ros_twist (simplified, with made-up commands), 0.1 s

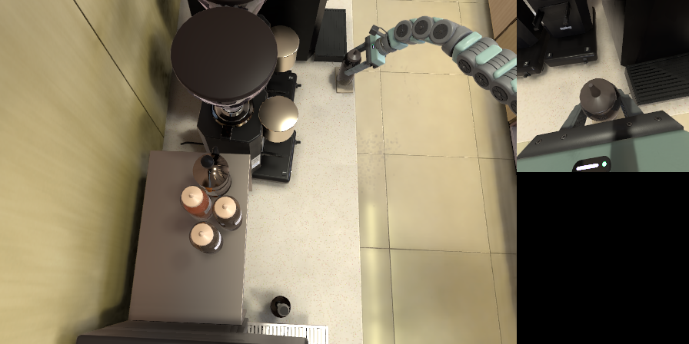R 702 -459 124, 62 1 -79, 1 -100 0, 60. Base. Camera 1015 354 1398, 1 -28 -96, -100 -4 0

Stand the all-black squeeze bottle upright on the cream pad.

twist: {linear: {x: 0.000, y: 0.000, z: 0.000}, angular: {x: 0.00, y: 0.00, z: 0.00}}
gripper: {position: 0.095}
cmd_vel: {linear: {x: 0.000, y: 0.000}, angular: {z: 0.00}}
